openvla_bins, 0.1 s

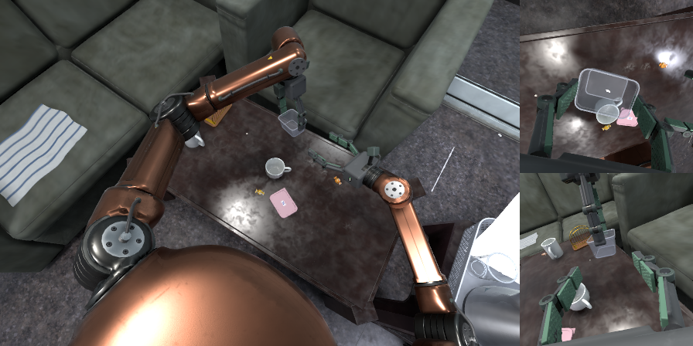R 213 -93 822, -59 -55 58, 77 -59 23, 90. L 116 -196 875, 16 55 82, 55 64 -54, 90. Camera 1367, 0 -36 -93

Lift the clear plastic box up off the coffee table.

121 121 136 128 128 128 165 130 129 127 128 128 128 163
